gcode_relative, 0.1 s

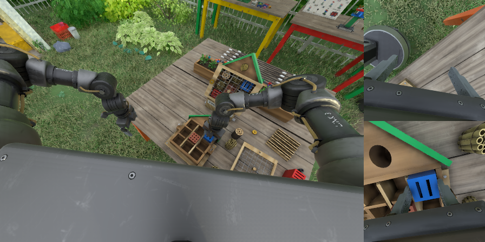R 406 -127 89, 0 0 -100, -55 -83 0, 53. L 390 325 160, 0 0 -100, 100 7 0, 110. Base. Camera 115 8 777, 48 6 -88, 12 -99 0

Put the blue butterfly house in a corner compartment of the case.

T1 G91 G1 X0.0 Y0.0 Z0.0 A0.0 B0.0 C0.0 S43.3
